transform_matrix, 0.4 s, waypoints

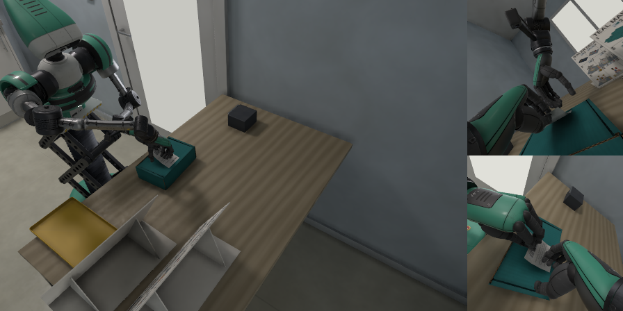R 601 -101 952, -11 -22 -97, 24 94 -24, 41, tips 15 19 125, 21 74 125, 4 74 126, -12 75 122, -28 78 109. L 555 -54 951, 74 -3 -67, -67 -1 -74, 0, tips 15 -41 124, 21 -52 125, 4 -53 125, -13 -49 120, -27 -50 109. Base. Camera 1357 -885 1931, -32 65 -69, 90 43 -1
right matrix: -0.965 0.238 -0.106 0.601 0.257 0.941 -0.221 -0.101 0.047 -0.241 -0.969 0.952; gripper: 0.041; thumb: 0.015 0.019 0.125; index: 0.021 0.074 0.125; middle: 0.004 0.074 0.126; ring: -0.012 0.075 0.122; little: -0.028 0.078 0.109
left matrix: -0.015 -0.669 0.743 0.555 -1.000 -0.009 -0.028 -0.054 0.025 -0.743 -0.669 0.951; gripper: 0.000; thumb: 0.015 -0.041 0.124; index: 0.021 -0.052 0.125; middle: 0.004 -0.053 0.125; ring: -0.013 -0.049 0.120; little: -0.027 -0.050 0.109
base: 0.000 0.000 0.000

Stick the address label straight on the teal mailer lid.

right matrix: -0.966 0.239 -0.104 0.600 0.256 0.941 -0.221 -0.088 0.045 -0.240 -0.970 0.935; ring: -0.012 0.076 0.122; little: -0.028 0.077 0.109
left matrix: -0.013 -0.724 0.690 0.547 -1.000 -0.006 -0.025 -0.053 0.022 -0.690 -0.723 0.931; thumb: 0.017 -0.052 0.121; index: 0.020 -0.043 0.121; middle: 0.004 -0.049 0.123; ring: -0.012 -0.048 0.120; little: -0.027 -0.051 0.109
